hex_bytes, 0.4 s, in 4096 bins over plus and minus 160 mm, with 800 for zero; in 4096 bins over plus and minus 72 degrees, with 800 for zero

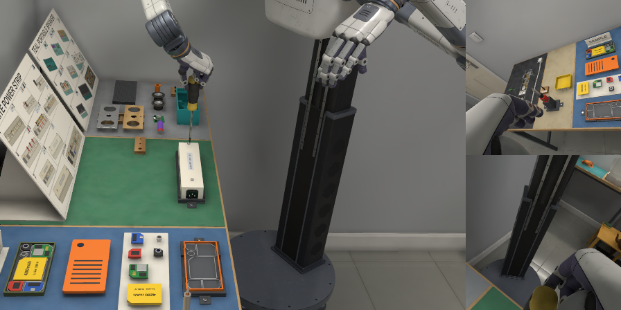R -48 610 1452, -8 96 25, 95 -1 32, 14, tips 14 26 124, 15 67 125, 6 45 63, -10 43 56, -22 41 51. L 254 380 1036, 0 100 0, 78 0 62, 96, tips 15 12 123, 21 -106 124, 4 -106 125, -13 -107 122, -28 -104 102. Base. Camera 846, 5 49 87, 100 -10 0

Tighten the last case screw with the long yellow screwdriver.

7FF7FE86D7F97FF81BFE7800800800800800800800800800800800800800800800800800800800800800000800800800800800800800800800800800800800800800800800800
